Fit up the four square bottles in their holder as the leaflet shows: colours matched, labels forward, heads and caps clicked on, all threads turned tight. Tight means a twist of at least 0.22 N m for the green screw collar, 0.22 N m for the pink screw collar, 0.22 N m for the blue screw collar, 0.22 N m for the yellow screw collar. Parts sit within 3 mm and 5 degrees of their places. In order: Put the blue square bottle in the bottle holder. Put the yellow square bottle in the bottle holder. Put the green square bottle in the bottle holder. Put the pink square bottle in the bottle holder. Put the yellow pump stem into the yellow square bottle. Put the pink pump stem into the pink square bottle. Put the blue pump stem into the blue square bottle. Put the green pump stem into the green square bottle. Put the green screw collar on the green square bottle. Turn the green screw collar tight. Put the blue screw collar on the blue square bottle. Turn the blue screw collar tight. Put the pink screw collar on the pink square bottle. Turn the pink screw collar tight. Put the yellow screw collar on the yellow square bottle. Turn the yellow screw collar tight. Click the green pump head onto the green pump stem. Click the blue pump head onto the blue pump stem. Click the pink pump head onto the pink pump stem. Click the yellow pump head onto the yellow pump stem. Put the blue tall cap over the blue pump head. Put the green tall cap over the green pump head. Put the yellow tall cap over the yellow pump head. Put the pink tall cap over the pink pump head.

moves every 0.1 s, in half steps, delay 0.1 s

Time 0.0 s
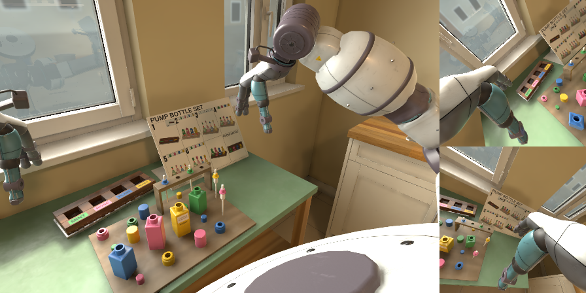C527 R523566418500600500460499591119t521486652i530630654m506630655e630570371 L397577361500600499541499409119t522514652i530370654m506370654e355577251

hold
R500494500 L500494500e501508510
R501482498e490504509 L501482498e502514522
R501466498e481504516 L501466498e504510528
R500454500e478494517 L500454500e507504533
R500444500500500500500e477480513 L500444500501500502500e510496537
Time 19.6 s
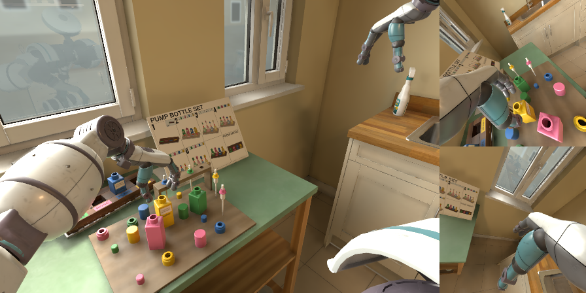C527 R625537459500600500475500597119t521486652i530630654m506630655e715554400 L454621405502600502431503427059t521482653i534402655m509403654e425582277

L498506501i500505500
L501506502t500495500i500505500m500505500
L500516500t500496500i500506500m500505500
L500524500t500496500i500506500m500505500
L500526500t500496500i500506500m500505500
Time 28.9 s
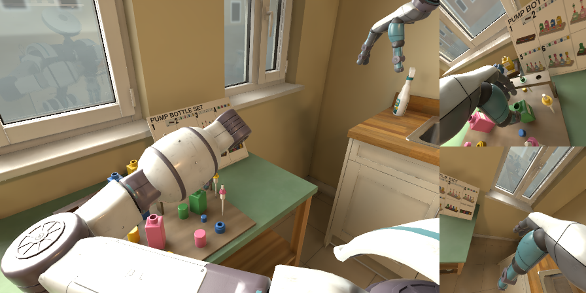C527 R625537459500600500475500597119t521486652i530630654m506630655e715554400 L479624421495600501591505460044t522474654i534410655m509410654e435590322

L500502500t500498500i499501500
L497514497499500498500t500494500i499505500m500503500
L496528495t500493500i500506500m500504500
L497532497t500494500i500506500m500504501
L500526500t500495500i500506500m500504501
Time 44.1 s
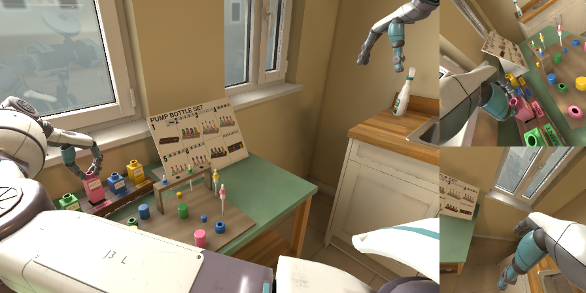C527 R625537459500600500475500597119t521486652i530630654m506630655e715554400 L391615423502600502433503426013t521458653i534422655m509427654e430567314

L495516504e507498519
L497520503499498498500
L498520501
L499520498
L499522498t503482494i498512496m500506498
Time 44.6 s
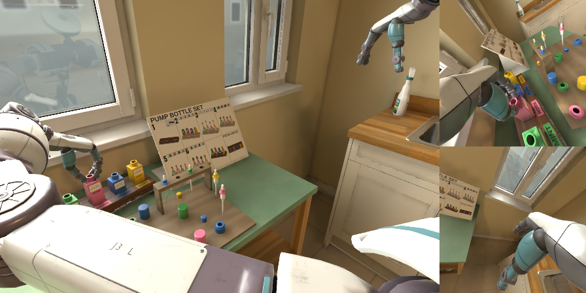C527 R625537459500600500475500597119t521486652i530630654m506630655e715554400 L390619424504600500434503425013t521458653i534422655m509427654e431568317

L500522500
L500516500
hold
hold
hold
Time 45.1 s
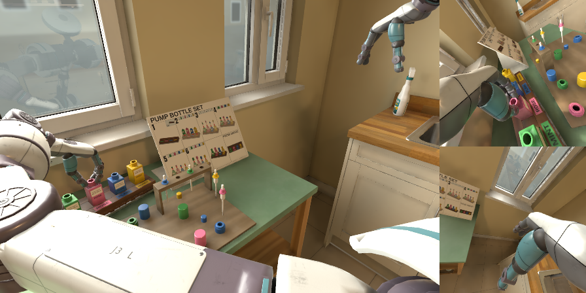C527 R625537459500600500475500597119t521486652i530630654m506630655e715554400 L390624424504600501434503425013t521458653i534422655m509427654e431570316

hold
hold
L501502502500502500500t502488497i499508498m500504499
L501502502500504500500t500497500i500502500m500501500
Lt500501500i500499500m500499500
L500500500
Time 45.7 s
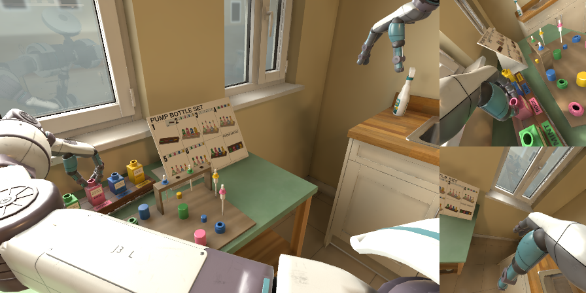C527 R625537459500600500475500597119t521486652i530630654m506630655e715554400 L390624424504600501433503426015t521459654i534421655m509427655e431570317

L500500500t500500499i499499500m500499500
L500498500t500500499i500499500m500498500
L501494502t500503500i500496500m500496500
L501490502t500509500i500493499m500491500
L500484500498498501500t500511500i500491499m500490500
L500478500i500494500m500492500
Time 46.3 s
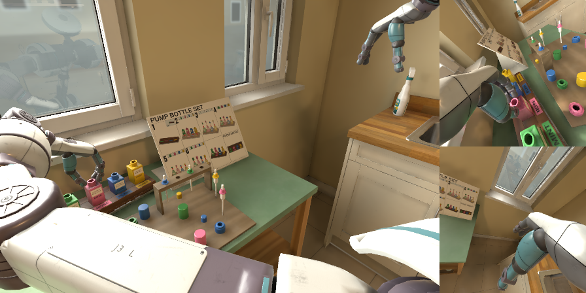C527 R625537459500600500475500597119t521486652i530630654m506630655e715554400 L390623424504600501433503426025t521463653i534416655m509421655e431570318

L500464500500498500500i500498500
L500454500i500501500
L500456500i500503500
L502466499i500502500
L500482500
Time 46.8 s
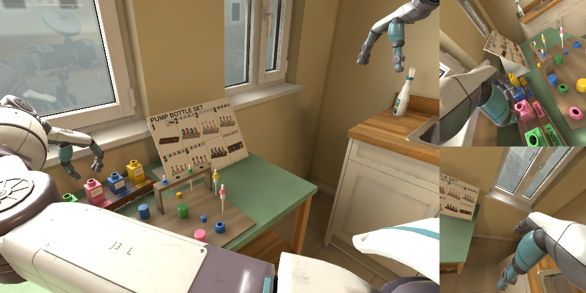C527 R625537459500600500475500597119t521486652i530630654m506630655e715554400 L390614424504600500434503425039t521472653i534412655m509413655e431566317

L500494500
hold
hold
hold
Lt501504501i499494502m499504497
Lt500517502i496480503m498520483
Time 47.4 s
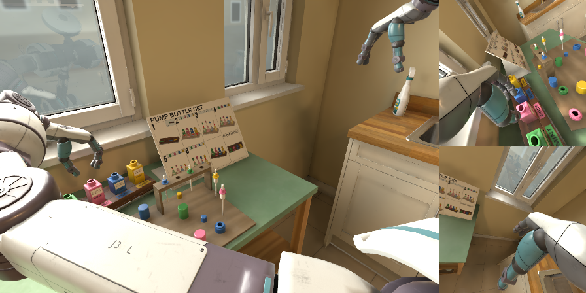C527 R625537459500600500475500597119t521486652i530630654m506630655e715554400 L390611424504600500434503425038t521472653i534413655m509413655e431566317

Lt500531501i491467500m498528464
Lt500534498i492470497m500523453
Lt501525496i493479495m501511464
Li496490497m501501480
Lm501502489
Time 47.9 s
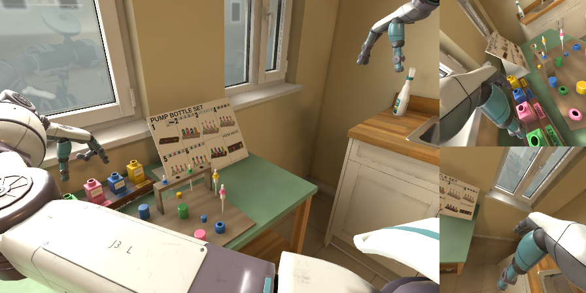C527 R625537459500600500475500597119t521486652i530630654m506630655e715554400 L390611424504600500434503425079t521509653i524375654m508444604e431566317

hold
hold
Lm500500499
hold
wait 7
L509494502500498500500t499492502i499501501e497488488
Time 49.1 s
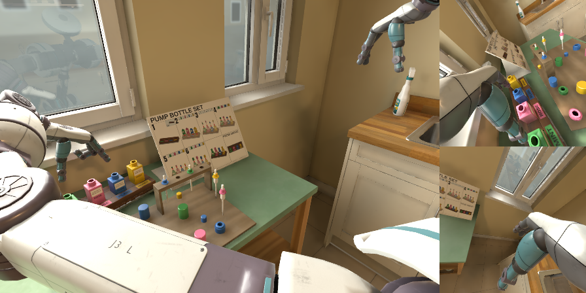C527 R625537459500600500475500597119t521486652i530630654m506630655e715554400 L390611424504600500434503425085t522514652i522370653m509446593e431566317

L519486503t499489502i499505502e495490481
L532484504500496500500t500487501i500507501e490496472
L542488503500496500500t500488500i500509501e489500461
L551492504502494499500t500490500i500510501e485500461
L560492506502494499500t500490500i500510500e488500456
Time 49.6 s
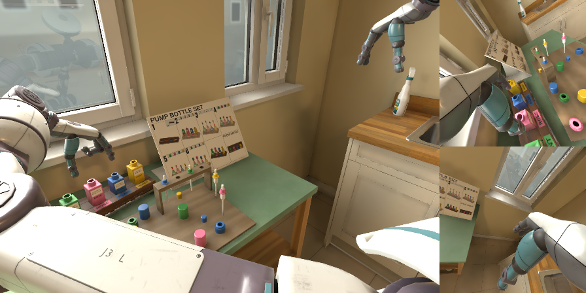C527 R625537459500600500475500597119t521486652i530630654m506630655e715554400 L397608425503600500436502423064t521497653i522381654m509446593e429564312

L571498507502492499500t500489500i500510500e488504456
L579500509501492498500t500489500i500510500e489502461
L584502510501492498500t500489500i500510500e492498463
L586502511501492498500t500491500i500511500
L586500511502492499500t500492500i500511500
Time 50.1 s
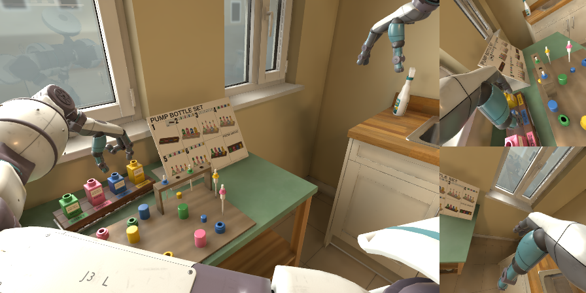C527 R625537459500600500475500597119t521486652i530630654m506630655e715554400 L417608428503600501442503419039t521481653i522397655m509446593e427564302

L586504509502492499500t500492500i500511500
L586504509502490499500t500492500i500510500
L586504509501490498500t500492500i501510500
L586502509503492497500t500498499i500504499m500500499e498494492
L586502511504492499500t500501500i500501500m499500500
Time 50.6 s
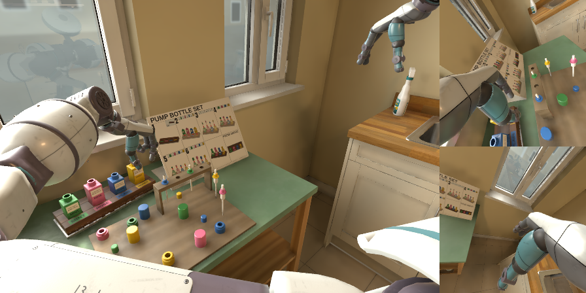C527 R625537459500600500475500597119t521486652i530630654m506630655e715554400 L439609430503600502449503414019t521469653i522414655m509446593e426565297

L586502509502490499500t500499500i500502500
L588504509502492499500t500497500
L586504509502492499500t501489498i501510498m501500497e501490510
L586504511502492499500t500499500i500501500m501500500
L584502512502490499500t500497500i500503500m501500500
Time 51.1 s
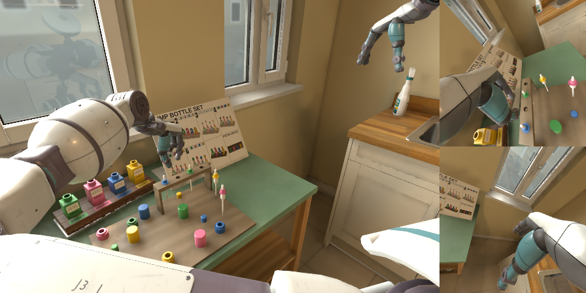C527 R625537459500600500475500597119t521486652i530630654m506630655e715554401 L461610433502600504456504410010t522463652i523420654m509446591e426563297

L584504510502492499500t500504501i500497501m500500502
L583508508500492500500i500498501
L579508509500492500500
L571508509502492499500e507490525
L560510508502494499500e506490523
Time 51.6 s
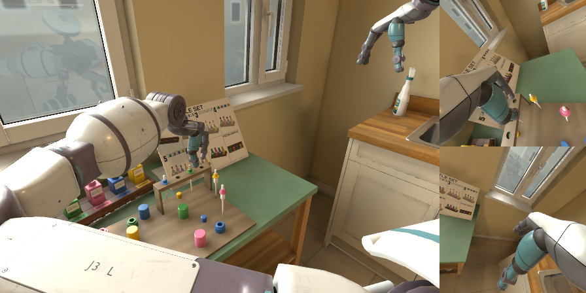C527 R625537459500600500475500597119t521486652i530630654m506630655e715554401 L483611436501600504464504407015t522467653i523416655m509446593e427562304

L549512505502496499500
L540518501499496498500
L526516503
L517518501
hold
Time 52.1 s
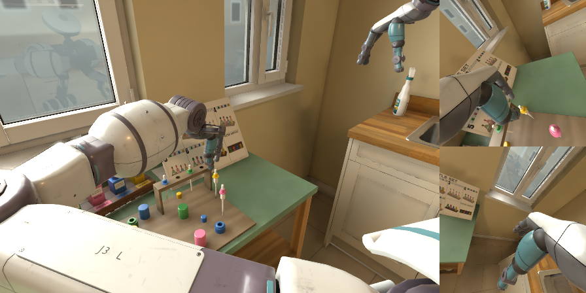C527 R625537459500600500475500597119t521486652i530630654m506630655e715554400 L493615437502600505467505406015t522467653i523416655m509446593e429561309

hold
L500500500
hold
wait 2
L498516499502498501500t500496500i500505500
L495532497t500495500i501506500
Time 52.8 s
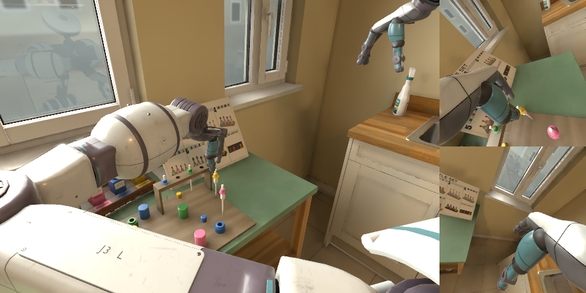C527 R625537459500600500475500597119t521486652i530630654m506630655e715554400 L494616437502600505467505406015t522467653i523416655m509446593e429561309

L497538497t500495500i501507500
L499530498t500496500i501507500
L500518500t499496500i500506500
Lt499496500i500507500
Lt500496500i501507500
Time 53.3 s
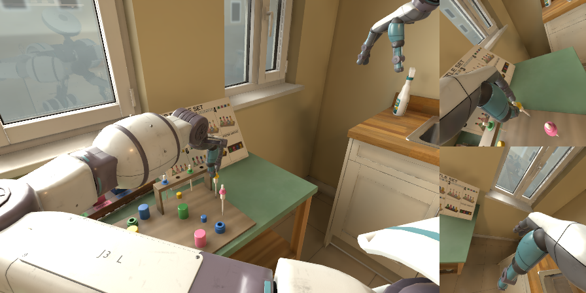C527 R625537459500600500475500597119t521486652i530630654m506630655e715554400 L493623437501600506468506406004t522460653i524426655m509446593e428564309

Lt500496500i501507500
Lt500495500
Lt501498499i501505498
Lt501494498i501506498m500500497
Lt501493498i501505498m500501496
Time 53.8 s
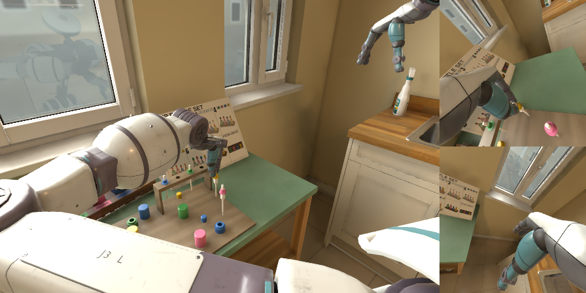C527 R625537459500600500475500597119t521486652i530630654m506630655e715554400 L493623437501600506468506406000t521457654i525434655m509446593e428564309

Lt501490497m500501496
Lt501488496i500504498m500500496
Lm500500496
Lt502490497i501505498m500500496
L500498500
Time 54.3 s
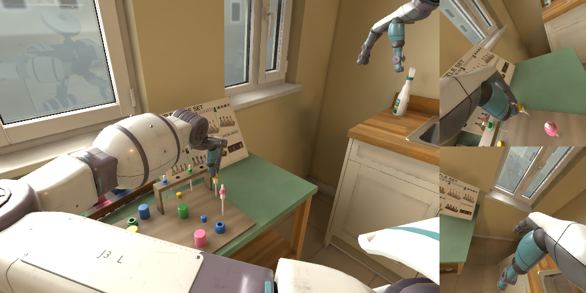C527 R625537459500600500475500597119t521486652i530630654m506630655e715554400 L493623437501600506468506406000t521458653i525437655m509446586e428564309

L500492500i501504498m500500496e499492498
L500476500e499486498
L500460500m500500497e502482501
L496436499t502489497m500499497e499478496
L487414499
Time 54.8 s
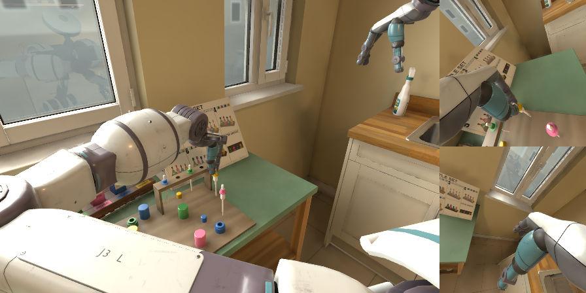C527 R625538459500600500475500597119t521486652i530630654m506630655e715554401 L493619437501600506468506405000t521458653i526437654m509446581e429562308

L471410493
L455402494
L434420487e493482469
L417438486e492488465
L402462484e493496460
